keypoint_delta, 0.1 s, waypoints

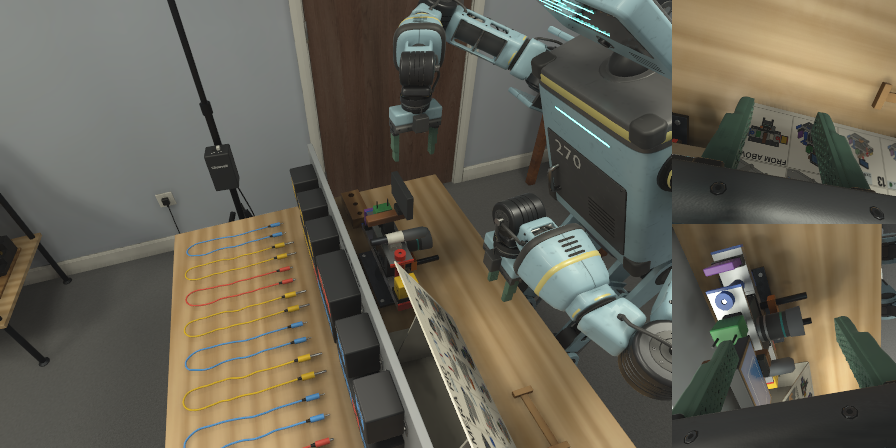R 134 600 889, -1 100 -1, 97 1 24, 80. L 288 768 595, 0 100 0, 25 0 -97, 49. Base. Camera 937, -6 68 73, 100 9 0

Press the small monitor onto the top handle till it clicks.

R527530568500501500500500502 L500500500499499500500499500 B500501500
